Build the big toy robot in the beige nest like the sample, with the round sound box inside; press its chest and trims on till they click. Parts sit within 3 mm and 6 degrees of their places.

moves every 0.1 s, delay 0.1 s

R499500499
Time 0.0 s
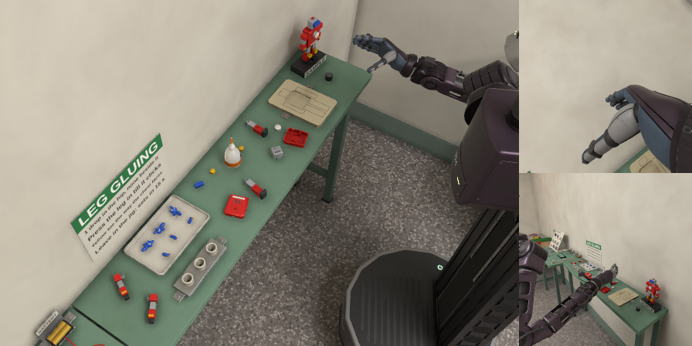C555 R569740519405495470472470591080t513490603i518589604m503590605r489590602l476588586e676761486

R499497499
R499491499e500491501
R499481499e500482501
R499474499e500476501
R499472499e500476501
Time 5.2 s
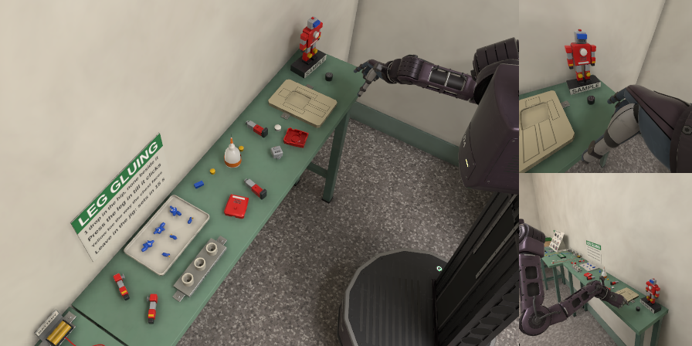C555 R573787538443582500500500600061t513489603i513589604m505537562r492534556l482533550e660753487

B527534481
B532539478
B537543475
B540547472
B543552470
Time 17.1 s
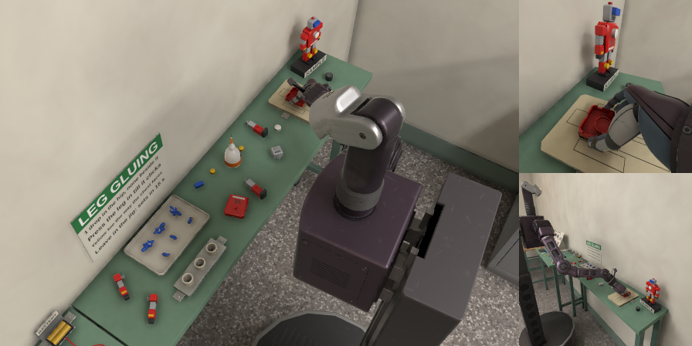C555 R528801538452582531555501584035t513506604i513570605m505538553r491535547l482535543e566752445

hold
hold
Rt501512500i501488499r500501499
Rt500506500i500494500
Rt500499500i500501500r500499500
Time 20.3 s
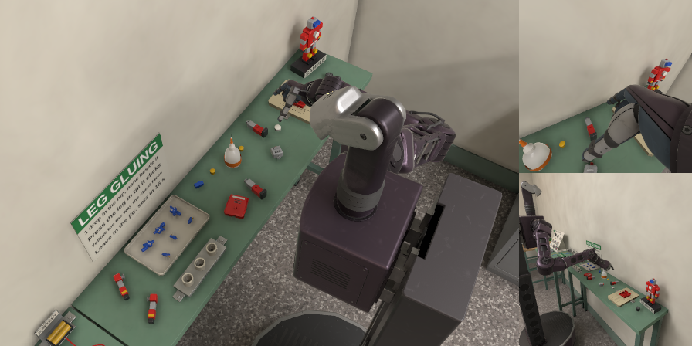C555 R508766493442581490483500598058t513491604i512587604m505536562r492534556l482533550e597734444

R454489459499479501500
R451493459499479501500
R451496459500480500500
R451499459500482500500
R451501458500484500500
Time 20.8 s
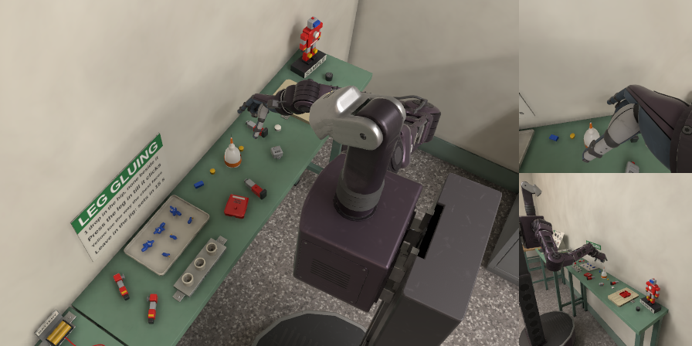C555 R486762473449581471451501587058t513491604i512587604m505536562r492534556l482533550e585732454

R452503457500485500500
R453504457501486499500
R454506456501487499500
R455507455501488499500
R457509453501490499500
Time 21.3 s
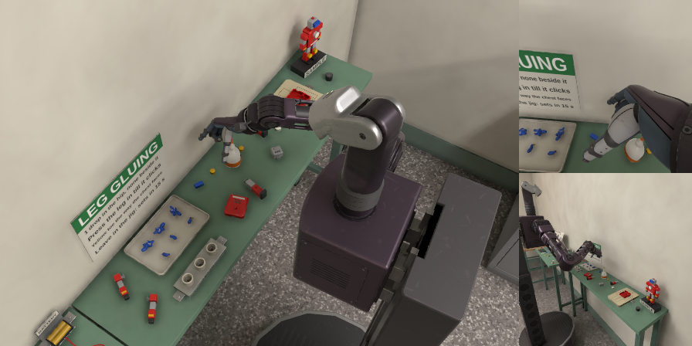C555 R464764452458582460432501573058t513491604i512587604m505536562r492534556l482533550e563744455

R458510452502492499500
R459512452502494499500
R460513452501496499500
R461515451501498499500
R463517452501501499500
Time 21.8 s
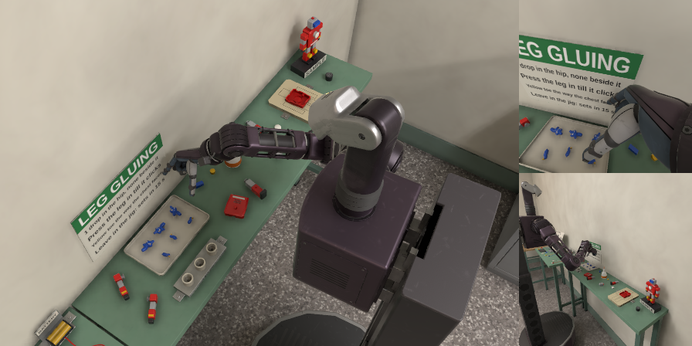C555 R444769429465583458424501565058t513491604i512587604m505536562r492534556l482533550e540755443

R464519451501504499500e462516461
R466522451501508500500e465515456
R468524452500512500500e468510457
R470527451500515501500e470507454
R473530452500517501500e474506449
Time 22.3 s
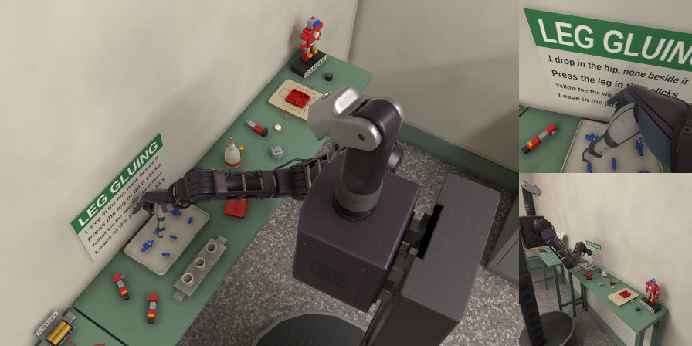C555 R427780406461584462432501573058t513491604i512587604m505536562r492534556l482533550e523761422

R478533451500517501500e478505445
R486532454499513501500e482501457
R492528460499509501500e485497473
R498520473500505501500e490496488
R501513484e494497495
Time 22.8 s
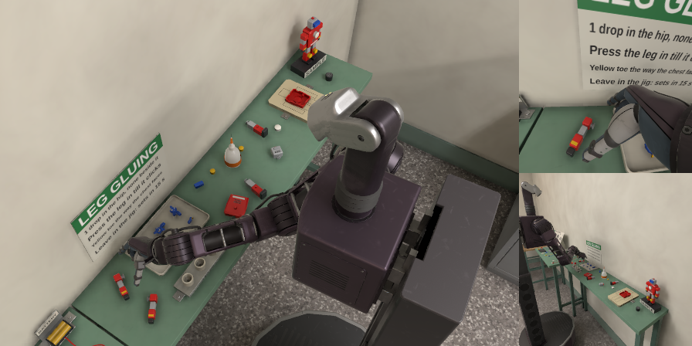C555 R418794385452583471449501586058t513491604i512587604m505536562r492534556l482533550e514761404

R501506493
hold
hold
hold
hold
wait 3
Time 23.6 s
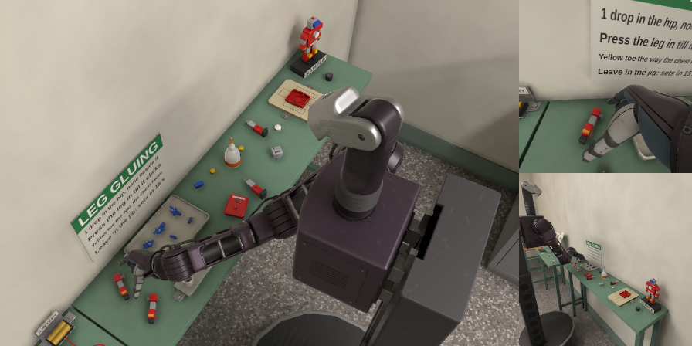C555 R419796382452583472450500587058t513491604i512587604m505536562r492534556l482533550e513761404

hold
R501500499
hold
hold
R500500500
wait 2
R497501498
R492502497e490495502
R487506496500499500500e483490503
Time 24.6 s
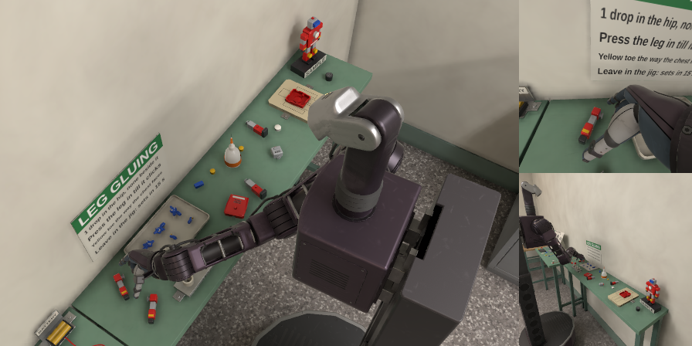C555 R418797382452583472450500587058t513491604i512587604m505536562r492534556l482533550e512760404

R484510496e480488502
R489513497500499500500e485490500
R495514498t500503501i500499500e491495500
R500511499t500502501i500498501e496497501
R501508499e497498502
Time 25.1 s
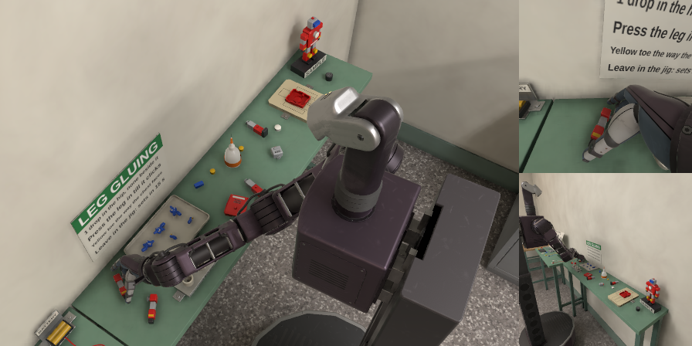C555 R413802381452583472449500586056t513492604i512586605m505536562r492534556l482533550e506756405

hold
hold
hold
Rt500505500i500495500
R500500500
Rt500505500i500495500
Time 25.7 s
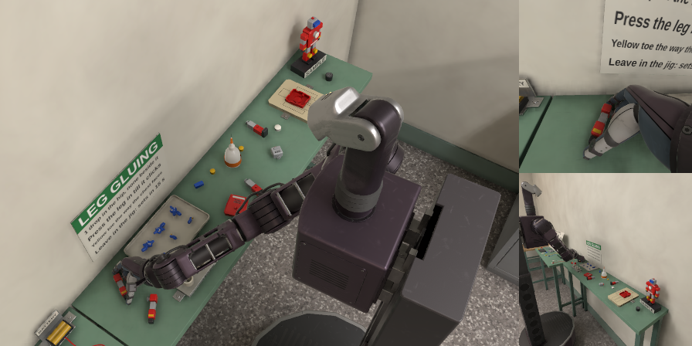C555 R413804381452583471449500586050t513496605i512582605m505536562r492534556l482533550e506756405

Rt500504500i500495500
Rt500505500i500494500
Rt500503501i500497501
Rt500508501i500493501m500500498r500500498l500500499
Rt500513501i501488501m500500497l500500498
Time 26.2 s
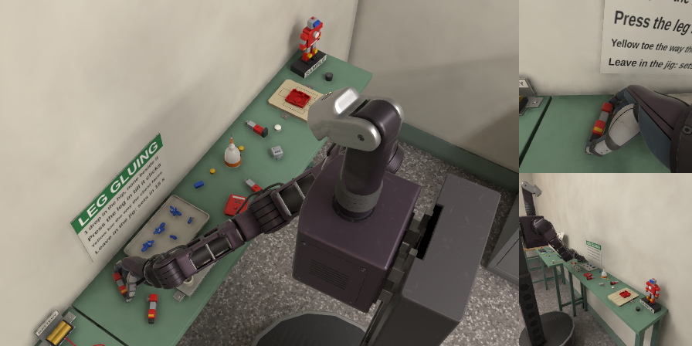C555 R413804381452583471449500586046t513499605i512579605m505536562r492534556l482533550e505756405

Ri501487501r500500497
Rt501513501m500500497l501500498
Rm500500497r500500498l501500498
Rr500500498
Rm500500497r500500498l500500498
hold
R500497499m500500498r500500498l500500498
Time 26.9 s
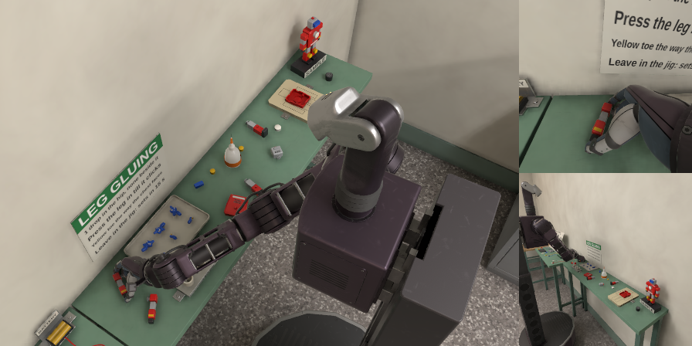C555 R413804381452583471449500586045t513500605i513578606m505536555r492534551l482533546e505756405

R500492499e498498505
R504486502m500501498r500501498l500501498e499497515
R511481508500499500500e505499525
R522480516500498500500e516503534
R534483525500496500500
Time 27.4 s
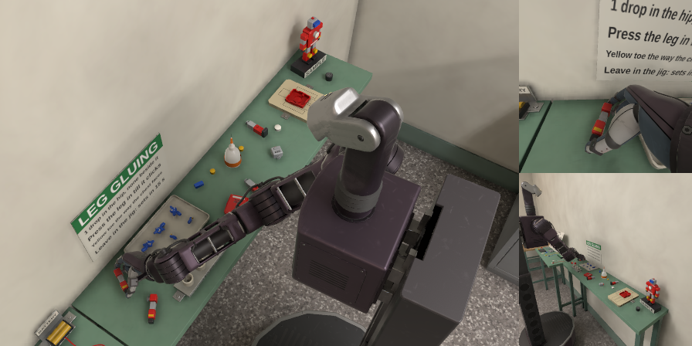C555 R417797384452583471448500585045t513500605i513578606m505537553r492534548l482534544e507756413

R543488531500496499500r500501499l500501499
R546491534500495500500
R546493534500495500500
R547494534500495500500
R547495534500495500500
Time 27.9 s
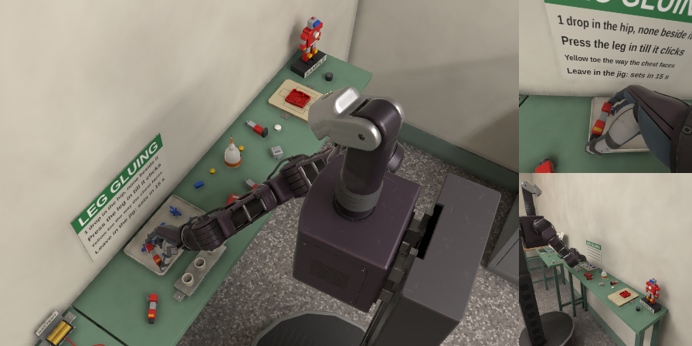C555 R439792400455583467442500581045t513500605i513578606m505537553r492535547l482535543e528758434

R547495534500495500500
R546495534500495500500
R546496534500495499500e547475536
R546497534500496499500e547469535
R546497534500496500500e547464532
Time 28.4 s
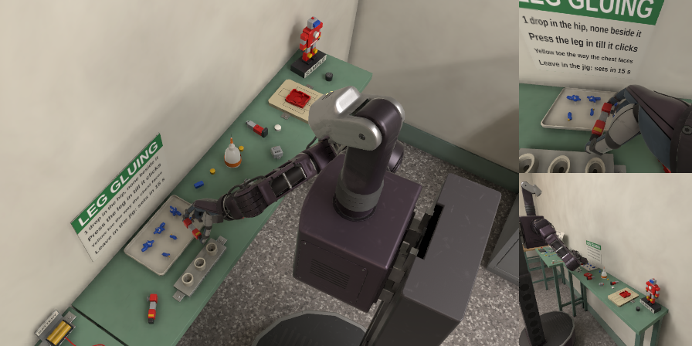C555 R461791417458583464435501576045t513500605i513578606m505537553r492535547l482535543e552748452

R543497532500496500500
R538497528500496500500
R530498521500496500500
R520499514
R510500507
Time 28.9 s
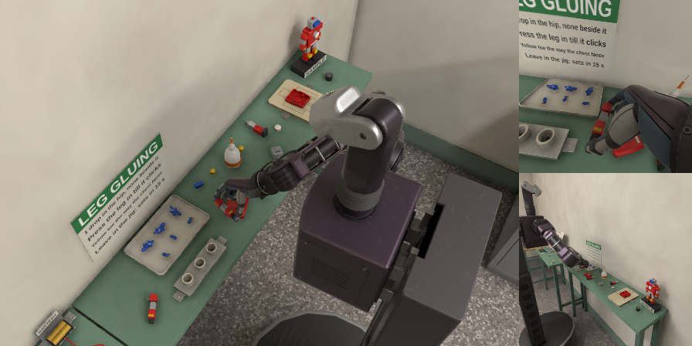C555 R478789429460583461431500572045t513500605i513578606m505537553r492535547l482535543e569733461

R504500503
hold
hold
R499500499
hold
hold
R499500499
hold
R499500499
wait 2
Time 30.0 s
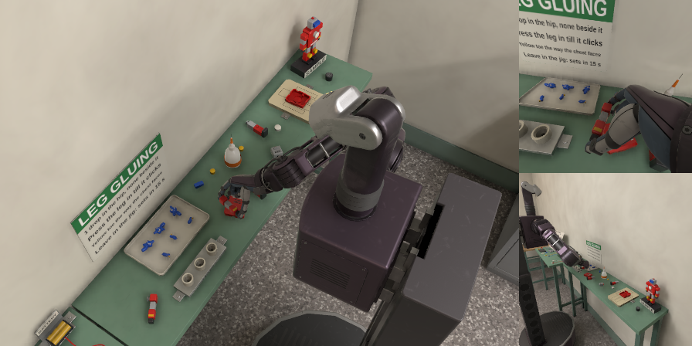C555 R479789430460583461431500572045t513500605i513578606m505537553r492535547l482535543e569732461

B500498500
B499493500
B499486500
B498478500
B498470500
B497463500
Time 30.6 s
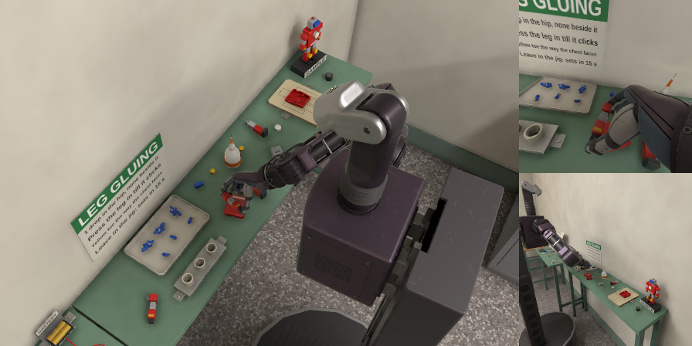C555 R483789436460583461431500572045t513500605i513578606m505537553r492535547l482535543e574732469

B497457500
B497452500
B497446500
B496443500
B495441500
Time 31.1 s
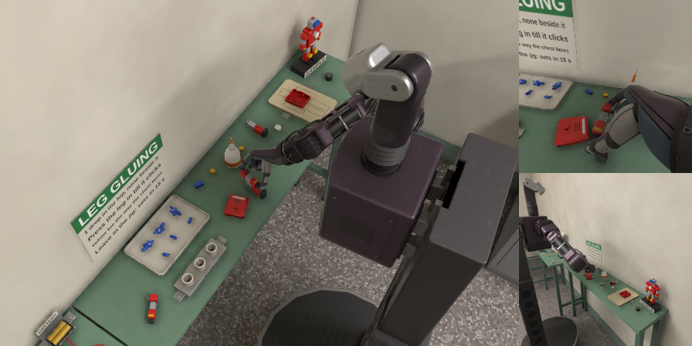C555 R496789457460583461431500572045t513500605i513578606m505537553r492535547l482535543e588732491

B495439500
B496438500
B496436500
B496438500
B495439500
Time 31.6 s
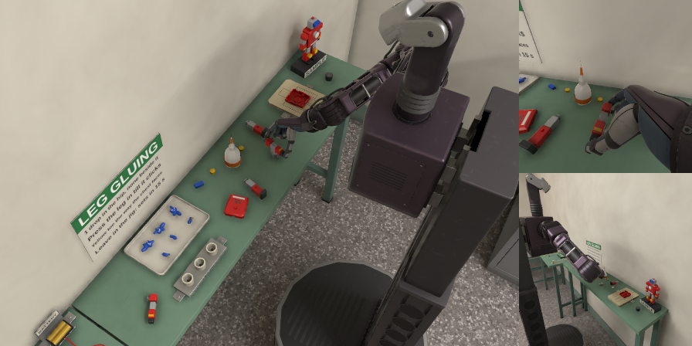C555 R513790485460583461431500572045t513500605i513578606m505537553r492535547l482535543e605732519

B496443500
B496446500
B497451500
B497456500
B497461500
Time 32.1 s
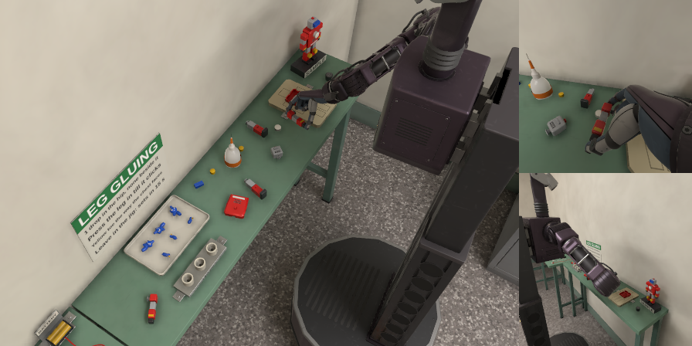C555 R528789509460583461431500572045t513500605i513578606m505537553r492535547l482535543e619732542

B497468500
B498476500
B499484500
B500491500
hold
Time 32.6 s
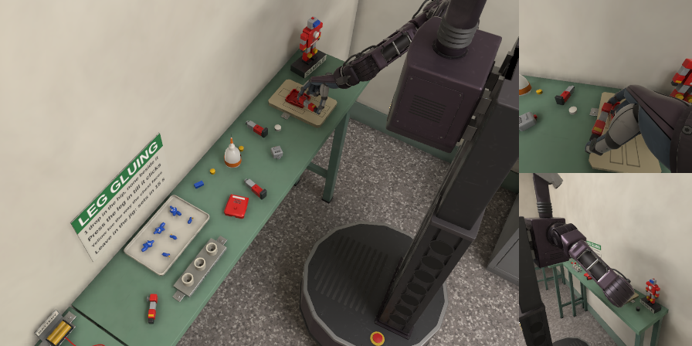C555 R535789521460583461431500572045t513500605i513578606m505537553r492535547l482535543e625732552

hold
hold
hold
hold
R497501502500498500500
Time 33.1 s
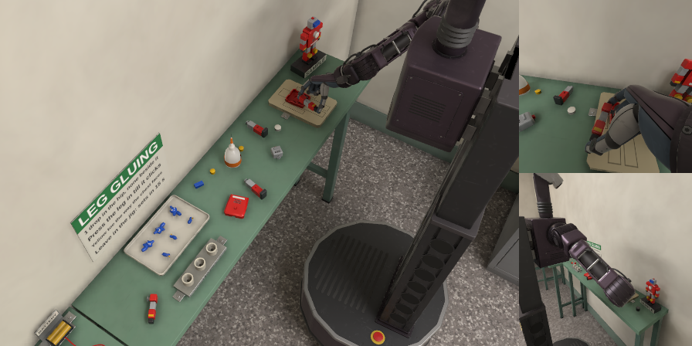C555 R535789521460583461431500572045t513500605i513578606m505537553r492535547l482535543e626732552

R493501505500496500500
R486503510500493500500
R481506515500490500500
R478510518500488500500
R478512519500488500500
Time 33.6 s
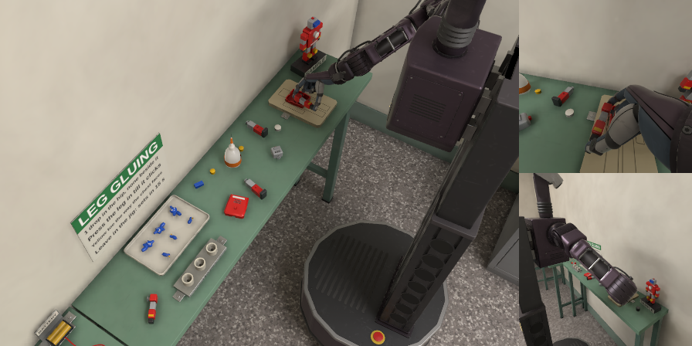C555 R530791525465583457423501564045t513500605i513578606m505537553r492535547l482535543e621730554

R483511514500491500500
R490509508500494500500
R496505503
hold
hold
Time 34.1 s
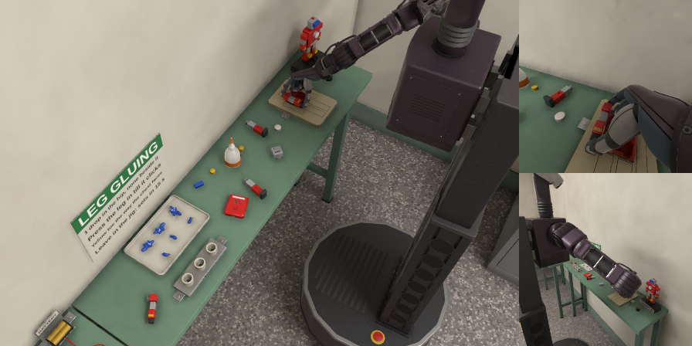C555 R524796530470583453416501555045t513500605i513578606m505537553r492535547l482535543e615730556

hold
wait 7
R500500498499500500500
R501500498498499501500
R501502498498499501500
R501504499498499501500
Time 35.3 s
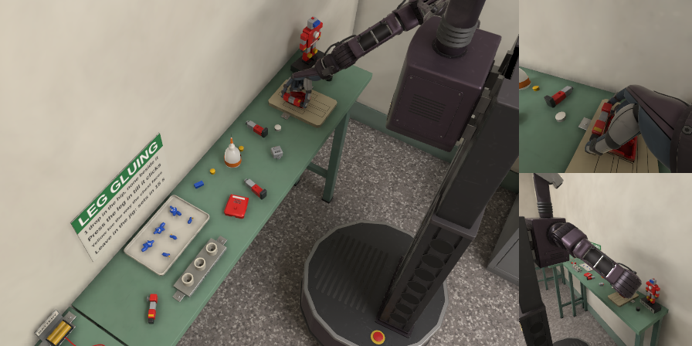C555 R525796530470582451416501554045t513500605i513578606m505537553r492535547l482535543e615730556

R500506499498500501500
R500506499498500501500
R500506499
R500506499
R500504499
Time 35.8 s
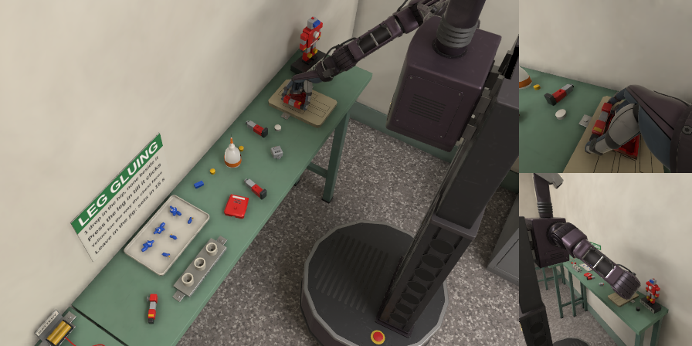C555 R525799530469580449416502554045t513500605i513578606m505537553r492535547l482535543e615731555

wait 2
Rt500511501i500490501r500501499
Rt500505500i500496500
Rt500499500i500501500r500499500
Rt500497500i500503500r500499501
Rt500495500i500504500
Rt500494499i500506499m500499503r500500502l500499503
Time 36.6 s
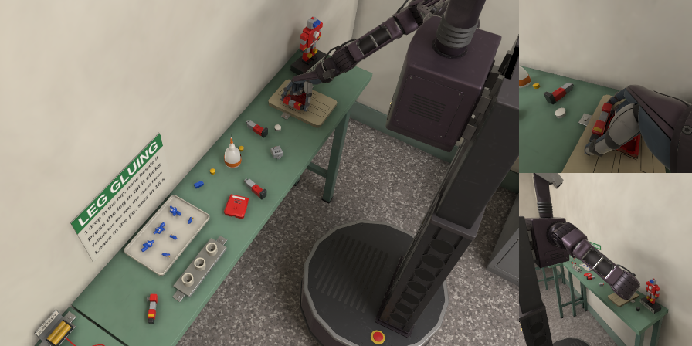C555 R525799530469580449416502554050t513496605i513581605m505537553r492535548l482535543e615732555

Rm500500505r500499505
Rm500500505r500499504l500498505
Rt500499500m500500505
Ri500501500m500500504r500500502l500500502
Rm500500503l501500501
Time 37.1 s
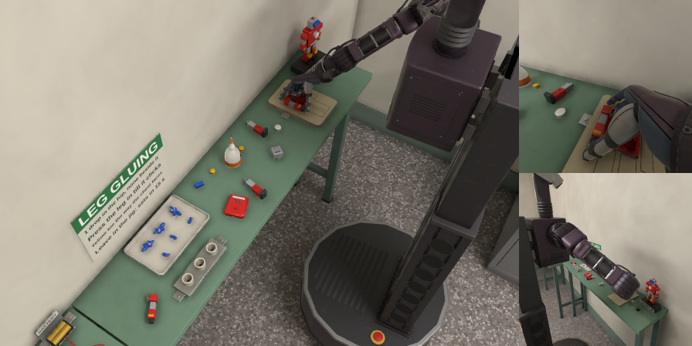C555 R525799530469580449416502554057t513492604i513586604m505537560r492534552l482533548e615732555

Rm500500502r500500502l501500501
hold
Rr500500502l500500501
Rl500500501
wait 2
R500494499
R499488497t500507501i500493501
R493481490501501499500t500513501i500486501
